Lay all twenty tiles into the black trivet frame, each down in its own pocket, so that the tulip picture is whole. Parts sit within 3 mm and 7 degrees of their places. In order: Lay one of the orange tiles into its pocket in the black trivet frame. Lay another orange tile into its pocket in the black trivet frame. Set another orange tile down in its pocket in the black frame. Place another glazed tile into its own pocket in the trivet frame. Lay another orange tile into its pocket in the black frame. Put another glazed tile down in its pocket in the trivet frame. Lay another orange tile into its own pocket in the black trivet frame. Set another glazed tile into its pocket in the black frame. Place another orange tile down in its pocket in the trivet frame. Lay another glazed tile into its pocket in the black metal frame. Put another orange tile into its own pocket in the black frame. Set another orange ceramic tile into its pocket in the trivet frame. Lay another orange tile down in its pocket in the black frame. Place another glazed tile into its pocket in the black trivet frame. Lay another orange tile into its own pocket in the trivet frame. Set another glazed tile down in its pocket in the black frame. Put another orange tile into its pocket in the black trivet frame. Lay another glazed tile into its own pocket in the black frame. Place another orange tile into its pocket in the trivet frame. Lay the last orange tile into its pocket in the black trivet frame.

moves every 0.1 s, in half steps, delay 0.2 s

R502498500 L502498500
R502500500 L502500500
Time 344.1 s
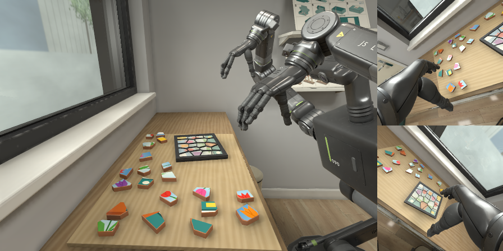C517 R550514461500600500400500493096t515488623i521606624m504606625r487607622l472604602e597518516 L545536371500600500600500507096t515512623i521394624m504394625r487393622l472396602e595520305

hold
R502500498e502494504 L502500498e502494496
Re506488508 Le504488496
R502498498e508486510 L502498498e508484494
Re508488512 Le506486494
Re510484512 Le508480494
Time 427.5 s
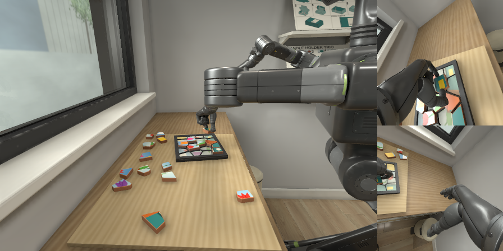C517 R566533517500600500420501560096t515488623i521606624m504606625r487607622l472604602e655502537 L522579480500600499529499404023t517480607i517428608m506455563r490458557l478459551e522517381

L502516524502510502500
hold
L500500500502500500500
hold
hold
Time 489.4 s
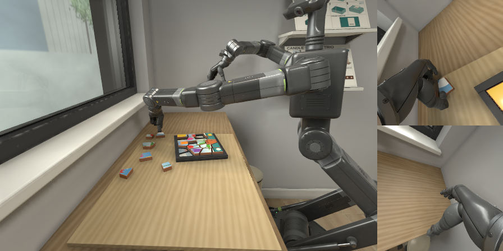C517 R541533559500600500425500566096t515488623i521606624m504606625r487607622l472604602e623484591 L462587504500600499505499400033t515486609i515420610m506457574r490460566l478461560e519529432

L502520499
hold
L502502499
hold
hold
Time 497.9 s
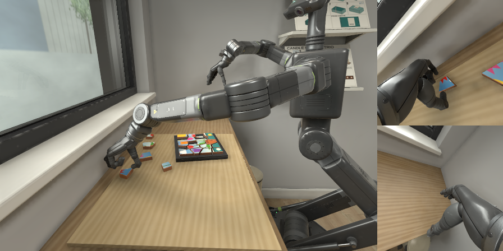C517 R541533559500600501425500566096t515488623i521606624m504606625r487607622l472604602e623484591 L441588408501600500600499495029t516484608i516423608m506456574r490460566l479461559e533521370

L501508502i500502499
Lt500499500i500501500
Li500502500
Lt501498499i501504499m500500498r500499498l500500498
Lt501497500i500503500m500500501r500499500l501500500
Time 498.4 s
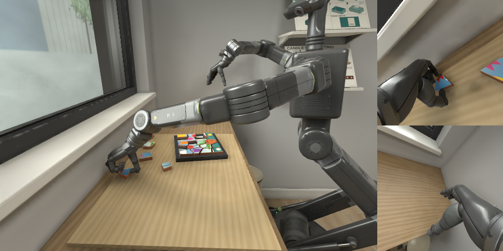C517 R541533559500600501425500566096t515488623i521606624m504606625r487607622l472604602e623484591 L441592408500600501600500494023t516480607i517427607m506456574r490460566l479461559e533522371

Lt501495500i501504501m500500501r500500501
Li500504501l500500501
Lt500497500i500505500
Lt500502500i500501500
Lt500499499i501503498m500500499r500500499l500500499
L502494500t500497498i501505497m500500497r500500497l501500497
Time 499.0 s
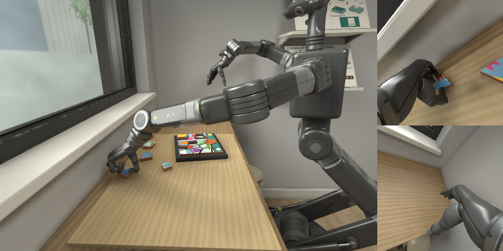C517 R541533559500600501425500566096t515488623i521606624m504606625r487607622l472604602e623484591 L441592408500600501600500494017t517476607i517432608m506456574r490460566l478461559e533522371

L502484500i501504498
L504468501t500495498i501506498m500500497r500500497
L507444504m500500497r500500497l501500498
L514428510498502500500t500496499m500500497l500500498e507472487
L537426532500514500500m500500497r500500497l500500498e514470479
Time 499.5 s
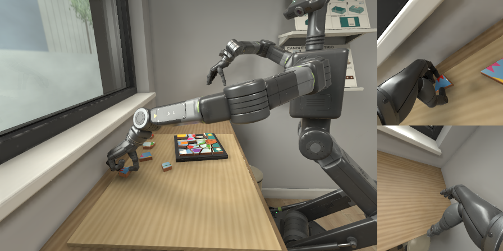C517 R541533559500600501425500566096t515488623i521606624m504606625r487607622l472604602e623484592 L441588408500600501600500494017t517476606i517432608m506456571r490460563l479461556e534521369

L563442553500530500500m500500497r500500497l500500498
L580468566500552500500
L581486568500568498500t500496498m500500497r500499497l500499498
L575498563500576498500
L564498556500580500500m500500497l500499498
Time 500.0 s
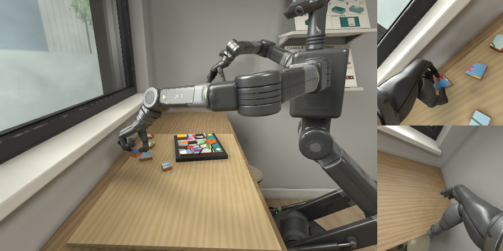C517 R541533559500600500425500566096t515488623i521606624m504606625r487607622l472604602e623484591 L454575419500600500595500469017t517476607i517432608m506456566r490460559l479460553e539516362

R502498500 L556498547500580500500
L551498544500580498500m500499498r499499499l500499499
L545498541500580498500
L544498538502580499500e478506523
L541498535502578500500r500498499
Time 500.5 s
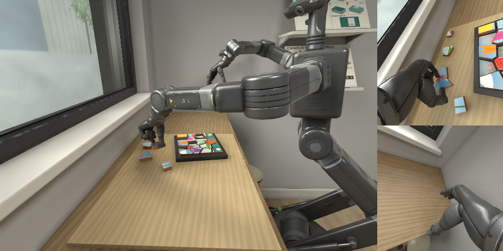C517 R541533559500600501425500566096t515488623i521606624m504606625r487607622l472604602e623484591 L469575432500600499553499415017t517476607i517432608m506455563r490459557l478459551e539518363

L537496532500578500500
L537496532500580500500
L536498530500580500500
L534498527500578500500
L532498527500580500500e464504559
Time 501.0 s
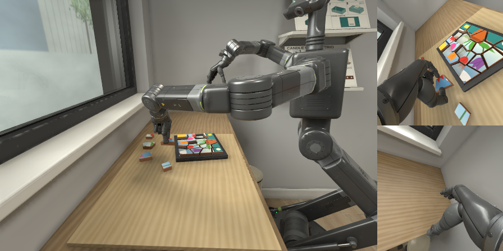C517 R541533559500600501425500566096t515488623i521606624m504606625r487607622l472604602e623484591 L478575440501600500486500401017t517476607i517432608m506455562r490457556l478459551e532520372

L532502527500580500500e466498561
L530506526500578500500
L531516524500578500500
L527522523500576500500
L524526519498568500500
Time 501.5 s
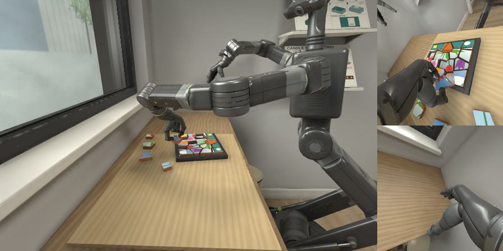C517 R541533559500600501425500566096t515488623i521606624m504606625r487607622l472604602e623484591 L486576447501600500426501433017t517476607i517432608m506455562r490457556l478459551e523522387

L521524516498558500500
L516518510500542502500
L512512509500528502500
L507506504500514500500
hold
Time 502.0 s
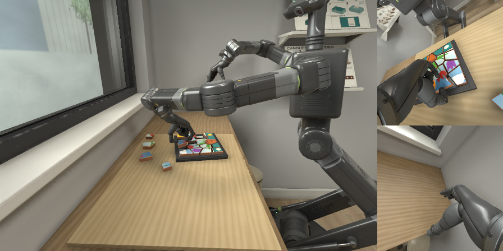C517 R541533559500600500425500566096t515488623i521606624m504606625r487607622l472604602e623484591 L491582451500600500403500477017t517476607i517432608m506455562r490457556l478459551e520525398

hold
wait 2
L502498500
L502500500
hold
hold
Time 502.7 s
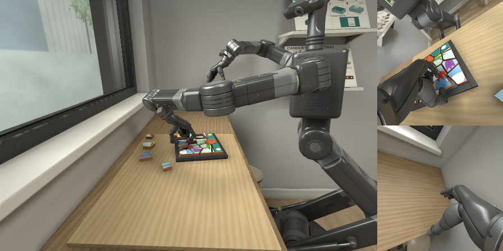C517 R541533559500600500425500566096t515488623i521606624m504606625r487607622l472604602e623484591 L491583451501600500402501481017t517476607i517432608m506455562r490457556l478459551e520525399

hold
L502502499500502502500
L503508497
L503514497e500500500
L502516499
L502512500
L502508500
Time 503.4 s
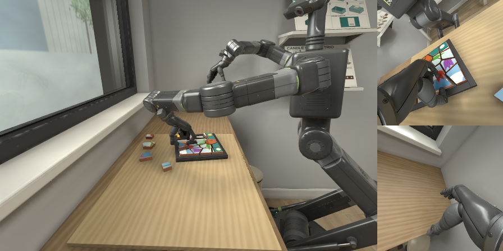C517 R541533559500600500425500566096t515488623i521606624m504606625r487607622l472604602e623484591 L491586451500600499402500482017t517476607i517432608m506455562r490457556l478459551e520525399

L502504499
hold
hold
L502496500
Lt500497498i500504499
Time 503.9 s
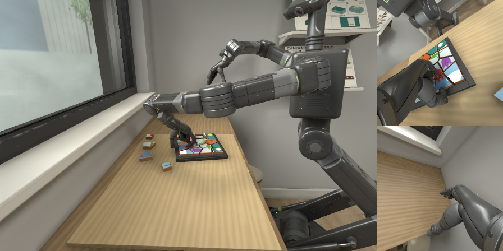C517 R541533559500600501425500566096t515488623i521606624m504606625r487607622l472604602e623484591 L492588451500600500402500482017t517476607i517432608m506455562r490457556l478459551e520526399

Lt500499500i500501500
L502496500t500501500i500499500
L502494500t500502500
L502492500t500503500i500498500
L502484499t500502500i500497500m500501505r500502504l500500503
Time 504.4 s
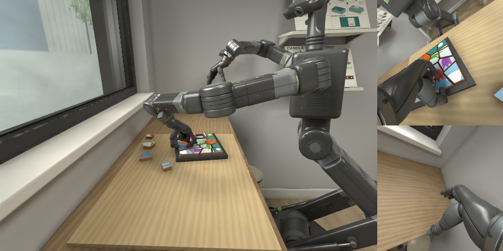C517 R541533559500600500425500566096t515488623i521606624m504606625r487607622l472604602e623484591 L491588451500600500402500482018t517477607i517431608m506455562r490457556l478459551e520526399

L500476494m500501506r500501504l500501503
L488470468502496500500m500500506r500502507l501502506
L474470440502490500500t500499500m500500506l500501504
L458480407500482500500m500500505r500500504l500500503
L451496392500480500500m500501504r500500502l500500502e510490468
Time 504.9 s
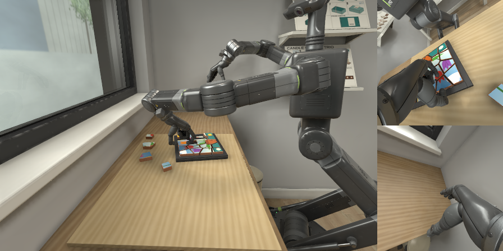C517 R541533559500600500425500566096t515488623i521606624m504606625r487607622l472604602e623484591 L489582445500600500402500479021t517479607i517428608m506456570r490459562l478460556e521524395

L455512395500482500500r500500502e507496479
L462520416500486500500m500500501e506502493
L474524440500490500500m500500501r500500502l501500501
L483520461500492502500
L494508482
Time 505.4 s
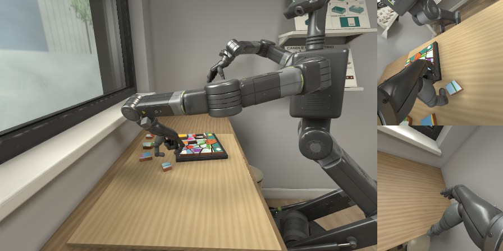C517 R541533559500600501425500566096t515488623i521606624m504606625r487607622l472604602e623484591 L478586422500600501406501465020t517478607i517428608m506457574r490459565l478460559e522524390

L500502494l500501501
hold
hold
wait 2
L504508501498502500500
L504518501
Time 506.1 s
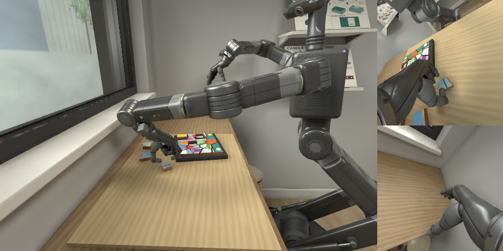C517 R541533559500600501425500566096t515488623i521606624m504606625r487607622l472604602e623484591 L476587419499600501407500464020t517478607i517428608m506457574r490459566l479461560e523524390

L504522501
L502516500500500500500
L502508500
hold
hold
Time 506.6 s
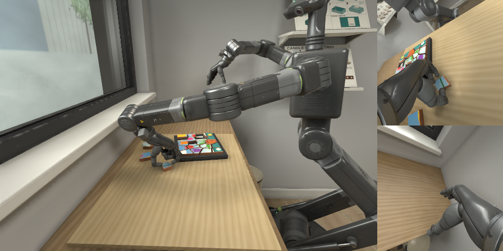C517 R541533559500600501425500566096t515488623i521606624m504606625r487607622l472604602e623484591 L477592419500600500407500464020t517478607i517428608m506457574r490459566l479461560e522527392

Lt500497500i500503500
Lt500495500i500505500
Li500505500
Li500505500
Lt500502499i500502499
Lt500499498i501504498m500500498r500500498l500499498
L502496500t500497498i501504498m500500497r500500497l501500497
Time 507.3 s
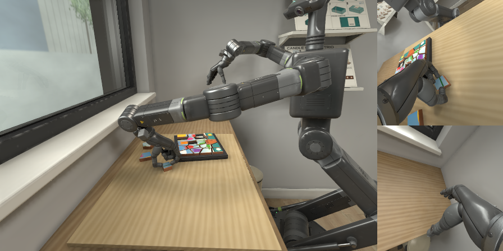C517 R541533559500600501425500566096t515488623i521606624m504606625r487607622l472604602e623484591 L477592419500600500407500464015t517475607i517433609m506457574r490459566l479461560e522527392

L502486500m500500497l501499497
L503470503t500495498i500505498m500500497r500500497l501499497
L505446505500494500500m500500497r500500497
L508428510500486500500i501506498m500500497r500500497l500500498
L513426520500462500500m500500497r500500497l500500498e513470456
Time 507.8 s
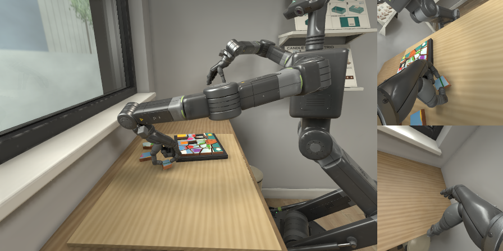C517 R541533559500600501425500566096t515488623i521606624m504606625r487607622l472604602e623484591 L477587420500600500407500463015t517475607i517433608m506457570r490459562l479460556e523525390

L521442532500440500500e526476439
L525466539500426500500m500500497r500499497l500499498e534488430
L526486542500424498500e537498435
L528496544502422499500m500500497r500499498l500499498e541498436
L528498544502422500500e543494439
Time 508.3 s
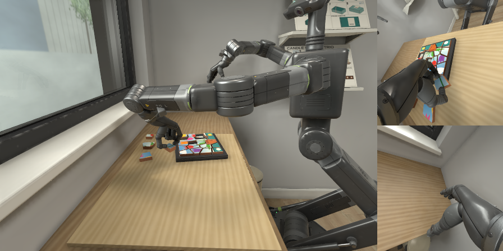C517 R541533559500600501425500566096t515488623i521606624m504606625r487607622l472604602e623484591 L481575427500600499436499423015t517475607i517433608m506457565r490459558l479459553e529520376

L528498544502422500500m500499498r499499498
L528498544502422500500
L526500544500422502500
L526500542500422502500
L524498541500426500500
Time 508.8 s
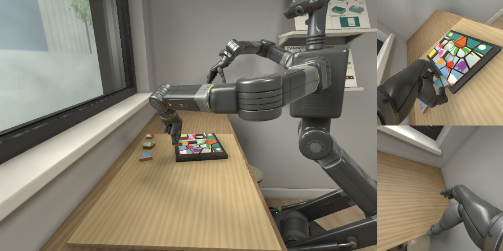C517 R541533559500600501425500566096t515488623i521606624m504606625r487607622l472604602e623484591 L488575438500600499499499400015t517475607i517433608m506456563r490458556l478459551e540518362

L525496539502430500500
L525498539502432500500
L525498539502432500500
L525498539500430500500
L523498541500426500500
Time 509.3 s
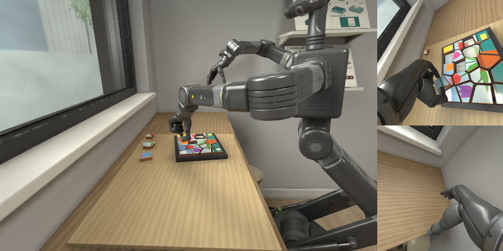C517 R541533559500600501425500566096t515488623i521606624m504606625r487607622l472604602e623484591 L494575448501600499557499418015t517475607i517433608m506456563r490458556l478459551e542517359

L522500543500422500500
L523506545500420502500
L523514541500426502500
L520524536500436502500
L516530527500450500500
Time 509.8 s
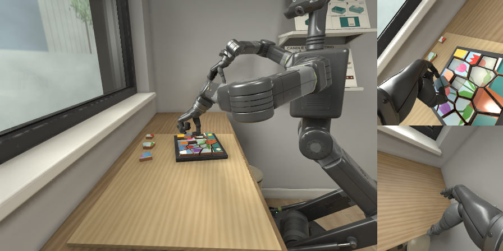C517 R541533559500600501425500566096t515488623i521606624m504606625r487607622l472604602e623484591 L500577459501600500595499470015t517475607i517433608m506456563r490458556l478459551e532522372

L514530518500464500500
L510522511500478500500
L505510503500490500500
L502500500
hold
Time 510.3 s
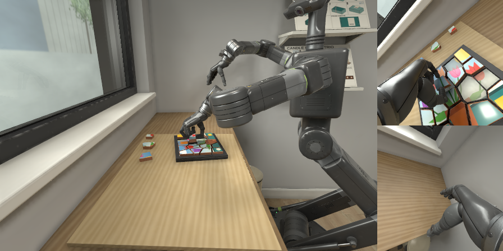C517 R541533559500600500425500566096t515488623i521606624m504606625r487607622l472604602e623484591 L502583463500600500600500498015t517475607i517433608m506456563r490458556l478459551e527529383

hold
L502502500500498502500
L502508499
L502516499500498500500
L502518499
L502514500
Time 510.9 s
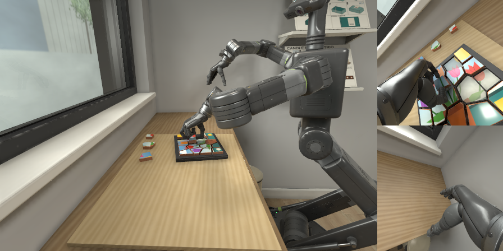C517 R541533559500600500425500566096t515488623i521606624m504606625r487607622l472604602e623484591 L502585463500600500600500499015t517475607i517433608m506456563r490458556l478459551e527529383

L502508500
L502504500
L502500499
hold
hold
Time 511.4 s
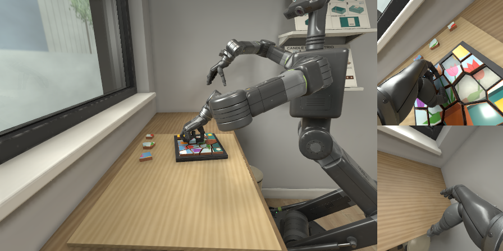C517 R541533559500600500425500566096t515488623i521606624m504606625r487607622l472604602e623484591 L502588463500600500600500499015t517475607i517433608m506456563r490458556l478459551e527531384

Lt501497499i501505498r500499500
L502496500t500499500i500502500r500499500
L502494500t500501500i500499500r500501500
L502492500t499502500i500498500r500501500
L502486499i500497500
L498478500t499504500i499494500m500501504r500501502l500501501
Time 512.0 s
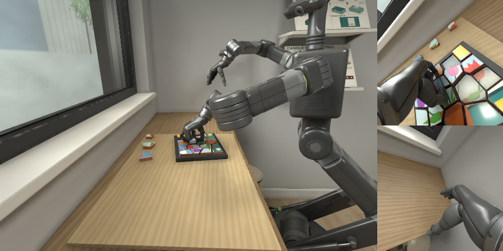C517 R541533559500600500425500566096t515488623i521606624m504606625r487607622l472604602e623484591 L502587463500600500600500499016t517475607i517432608m506456563r490458556l478459551e527531384

L482466512i499496499m500500506r500501506l501503503e489480510
L460460527500502500500m500499507l501502505
L433470545500506500500m500500506
L413484556500506500500m500501505r500500502
L404494562500506502500r500500502l500500502
